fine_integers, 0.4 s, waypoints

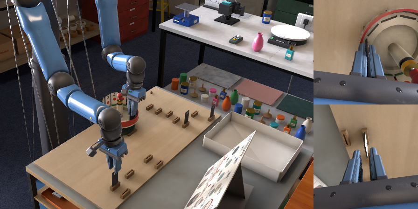R 612 -307 121, 0 10 -99, -100 -1 0, 18. L 436 1 127, 0 -10 -100, -100 -1 0, 6. Base. Camera 1314 -1081 1066, -48 69 -54, 80 60 6
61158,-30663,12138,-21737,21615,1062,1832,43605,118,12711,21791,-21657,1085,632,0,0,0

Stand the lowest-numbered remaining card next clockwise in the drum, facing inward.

61223,-30728,12127,-21770,21619,884,1832,43605,118,12711,21777,-21652,1069,1832,10,8,1
